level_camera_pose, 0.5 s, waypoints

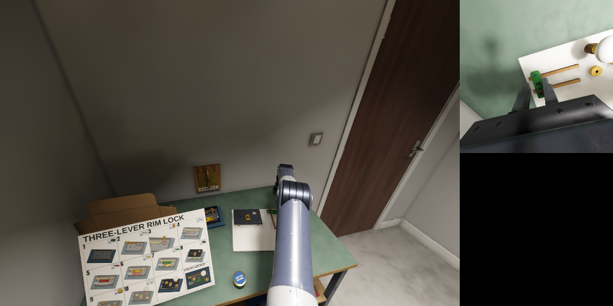R 275 704 704, 0 100 -1, 2 -1 -100, 26. Base. Camera 776, 0 47 88, 100 0 0
R569676426500600499502499400026 B500500500

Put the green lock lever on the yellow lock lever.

R570680426500600499502499400026
